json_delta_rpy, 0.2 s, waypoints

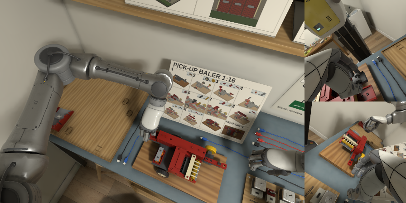R 633 -250 148, 0 1 -100, -23 97 1, 40, tips 14 23 134, 25 79 135, 6 79 135, -11 79 131. L 499 177 150, -2 2 -100, 95 31 -1, 23, tips 15 -31 134, 25 -69 135, 7 -70 135, -11 -47 60. Base. Camera 274 -42 852, 42 35 -84, 61 -79 -2

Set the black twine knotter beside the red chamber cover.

{"right": {"position": {"x": 0.0, "y": -0.1, "z": -0.2}, "rotation": {"roll": 0.1, "pitch": -0.1, "yaw": 0.0}, "thumb": {"thumb_x": 0.1, "thumb_y": -0.1, "thumb_z": -0.6}, "index": {"index_x": -0.1, "index_y": 0.1, "index_z": -0.6}, "middle": {"middle_x": 0.0, "middle_y": 0.5, "middle_z": 0.0}, "ring": {"ring_x": 0.0, "ring_y": 0.1, "ring_z": 0.0}}, "left": {"position": {"x": 24.7, "y": -41.8, "z": 4.2}, "rotation": {"roll": 0.0, "pitch": -0.4, "yaw": -1.0}, "grip": 0.09, "thumb": {"thumb_x": 1.0, "thumb_y": -16.1, "thumb_z": -5.2}, "index": {"index_x": -1.0, "index_y": 8.4, "index_z": -2.4}, "middle": {"middle_x": -0.5, "middle_y": 6.6, "middle_z": -2.3}, "ring": {"ring_x": 0.0, "ring_y": 0.6, "ring_z": 0.1}}}
